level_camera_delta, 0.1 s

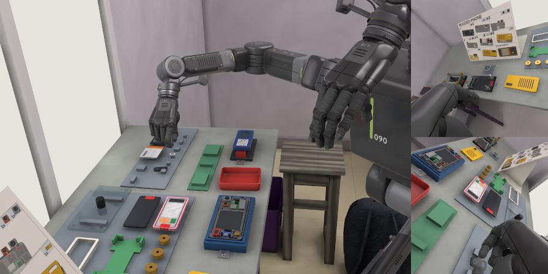R -138 590 1142, 0 100 -1, -21 -1 -98, 5, tips 18 32 106, 18 62 108, 6 44 74, -10 40 66, -21 39 60. L 199 317 645, 0 100 0, 84 0 55, 96, tips 15 12 123, 21 -106 124, 4 -106 125, -13 -107 122, -28 -104 102. Base. Camera 660, -3 45 89, 100 7 0

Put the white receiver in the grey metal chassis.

R488518535501501501499t500500500i500500500m500500500r500500499l500500500 L500500500 B500500500
